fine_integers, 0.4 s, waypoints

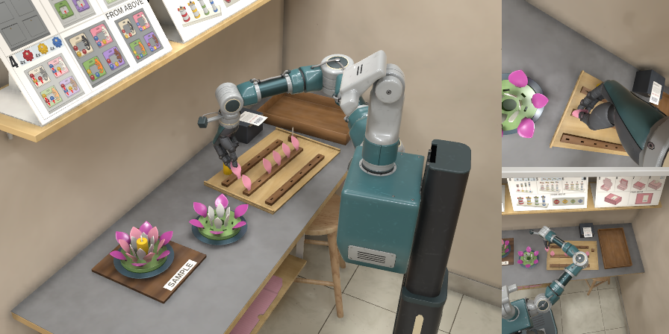R 498 -305 125, -47 17 -87, 74 -46 -49, 0, tips 15 40 124, 23 52 125, 6 53 125, -10 43 56, -22 42 51. Base. Camera -10 1113 1125, 25 -79 -56, -95 -30 0
49809,-30511,12546,-23437,-13447,4634,0,1467,4010,12360,2335,5213,12510,617,5262,12452,-1005,4271,5602,-2201,4190,5083,0,0,0

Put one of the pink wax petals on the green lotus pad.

54433,-20840,11423,-24440,-9764,5355,0,1598,5616,11745,2137,4370,12170,518,4515,12052,-1053,4222,5658,-2149,4149,5111,-9,-5,-2
